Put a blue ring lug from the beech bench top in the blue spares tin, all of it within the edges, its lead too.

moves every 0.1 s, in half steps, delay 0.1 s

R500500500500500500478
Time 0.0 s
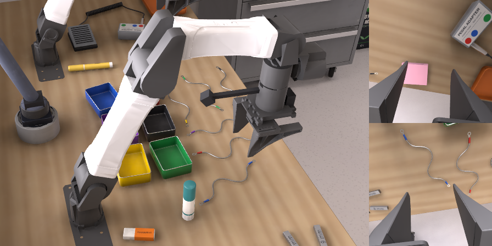C540 R537694464499600502468498595075 L490696602501600498467502594075

R498510498498510498500
R495528495495526495461
R487554494495552495500
R479578494495578493500
R485576496496588487500
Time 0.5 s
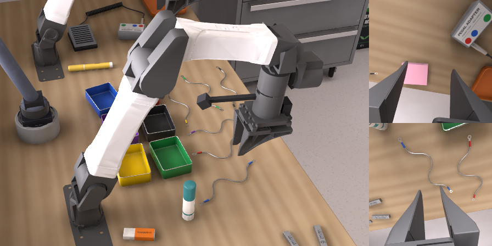C540 R534699463495600500477499597032 L490696602501600498467502594075

R495564497499588482500
R512544500500572478500
R523522502
R529504503501532480500
hold
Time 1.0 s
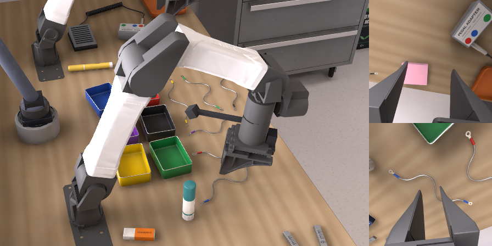C540 R528711463495600499516502599032 L490696602501600498467502594075

hold
R520504497500508486500
R522528498499504484500
R522548498
R520562497500504486500
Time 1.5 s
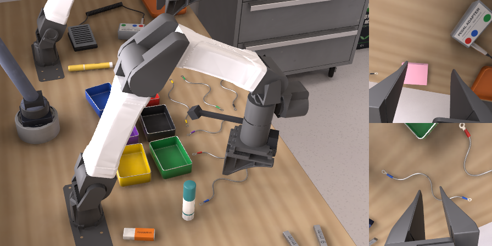C540 R530713464498600500520501598032 L490696602501600498467502594075

R520560499
R520556499
R518552497499504492500
R515550495497504494468
R511546494
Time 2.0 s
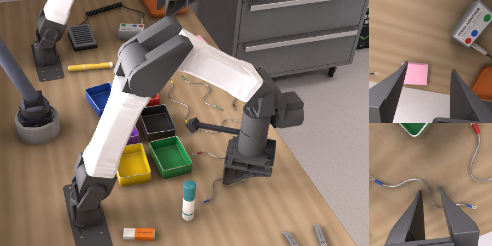C540 R531721464502600501521499598032 L490696602501600498467502594075

R509544492496504499500
hold
hold
hold
hold
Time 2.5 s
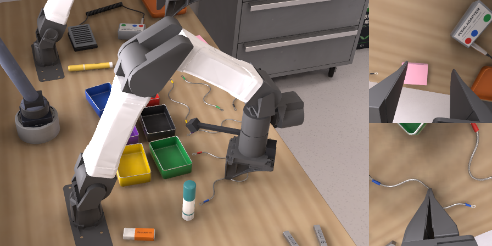C540 R532721464503600502521498598000 L490696602501600498467502594075

hold
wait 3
R505512493497504496500
R503478493499504494500
R503444493499504492500
R501410494501504492500
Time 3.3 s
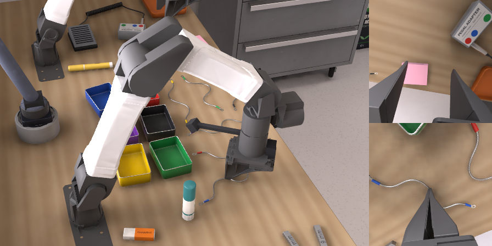C540 R532720464503600502521498598000 L490696602501600498467502594075

R499372496500504490500
R500344500502504487500
R494332503502502489500
R480336503
R469354499498502502500
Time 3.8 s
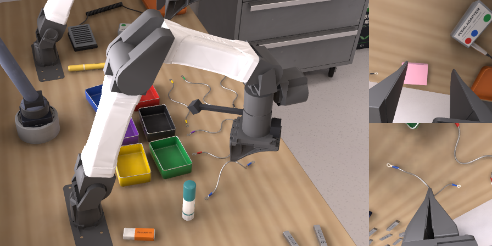C540 R534704465510599504521494598000 L490696602501600498467502594075

R459374499
R453398498
R451420500
R459442499497500507500
hold
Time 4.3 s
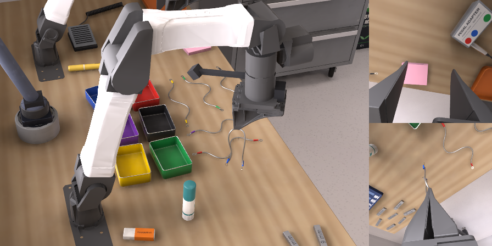C540 R533683466511599505521493598000 L490696602501600498467502594075

hold
R484476499
hold
hold
hold
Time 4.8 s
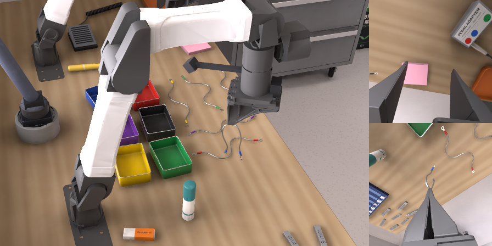C540 R530681466507600503521495598000 L490696602501600498467502594075

hold
hold
hold
hold
hold
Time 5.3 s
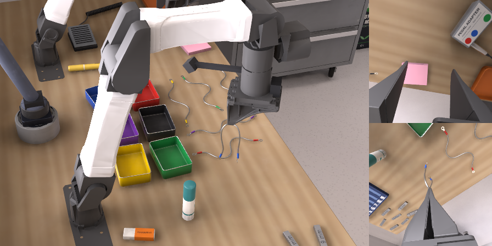C540 R530681466507600503521495598000 L490696602501600498467502594075

hold
hold
hold
hold
hold
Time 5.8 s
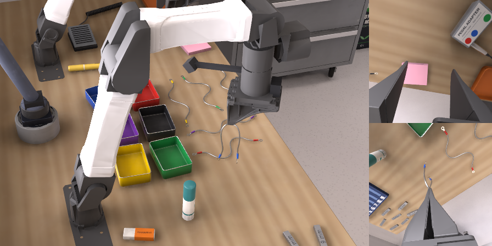C540 R530681466507600503521495598000 L490696602501600498467502594075

hold
hold
hold
hold
R479488510499486496500
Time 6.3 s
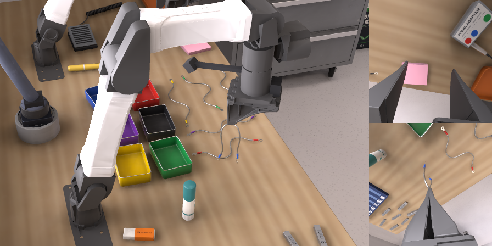C540 R530681466507600503521495598000 L490696602501600498467502594075

R465498520499470494500
R447498544499448492500
R426496564500428488500
R412486588503406481500
R396480603504388479500
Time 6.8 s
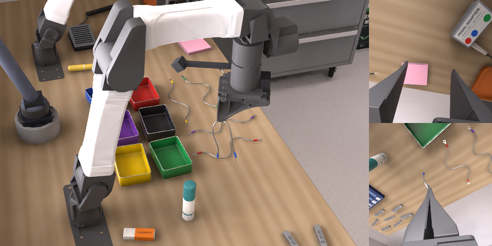C540 R523682471506600504505496600000 L490696602501600498467502594075

R379478612504376479500
R372480615504370479500
R372484617503368479500
R373488621503368479500
R373492621504368479500
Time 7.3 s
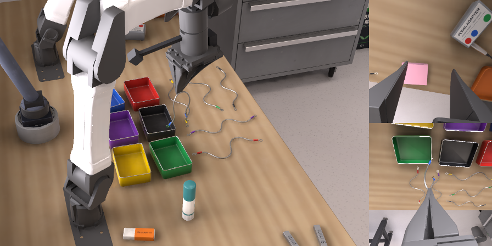C540 R499679493508599512438496578000 L490696602501600498467502594075

R373492621505368481500
R375498623503368481500
R374506619497370482500
R382512606495380483500
R399512586493392483500
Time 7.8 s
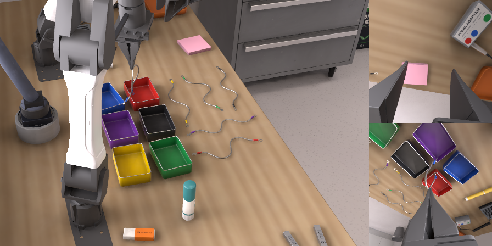C540 R471678514503598518400501509000 L490696602501600498467502594075

R422512564491412485500
R447510544491430485500
R474506525492452487500
hold
R504504497
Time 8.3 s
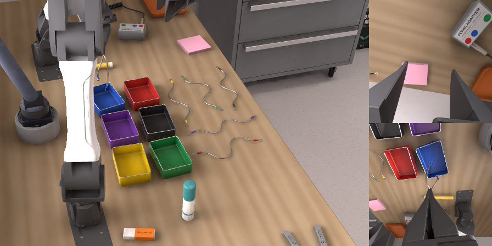C540 R454680529499598519409507459000 L490696602501600498467502594075

hold
hold
hold
hold
hold
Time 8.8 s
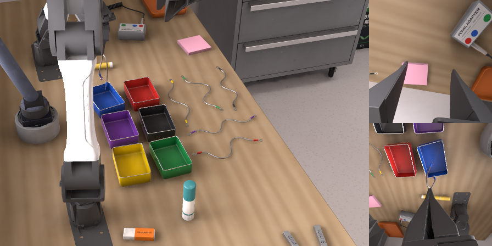C540 R454680529499598519412508454000 L490696602501600498467502594075

hold
hold
hold
hold
hold
